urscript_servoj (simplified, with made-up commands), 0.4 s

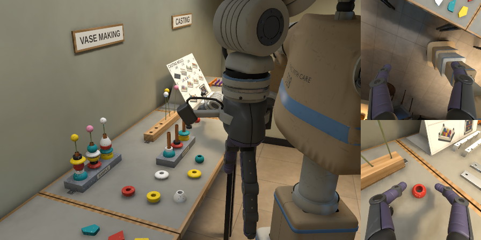R joints -8 31 29 66 8 -32 132, 280 -793 45, 33 -75 -58, -91 -41 0, 61, tips 0 -39 146, 0 38 146. L joints -16 147 18 119 -51 41 -118, 323 367 371, 0 0 -100, 0 -100 0, 126, tips 0 75 146, 0 -74 147. Torso joints 613. Base. Camera 418 744 640, -3 -93 -38, -100 3 -1
right: servoj([-0.1405, 0.5467, 0.5002, 1.1440, 0.1469, -0.5660, 2.3098])
right: rq_move(131)
right: set_thumb([0.000, -0.039, 0.146])
right: set_index([0.000, 0.038, 0.146])
left: servoj([-0.2856, 2.5570, 0.3174, 2.0713, -0.8915, 0.7081, -2.0617])
left: rq_move(0)
left: set_thumb([0.000, 0.075, 0.146])
left: set_index([0.000, -0.074, 0.147])
set_torso([0.613])
set_base([0.000, 0.000, 0.0000])

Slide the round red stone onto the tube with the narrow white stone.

right: servoj([-0.1291, 0.5431, 0.4896, 1.1248, 0.1564, -0.5529, 2.3060])
right: rq_move(130)
right: set_index([0.000, 0.039, 0.147])
set_base([0.000, 0.000, 0.0003])
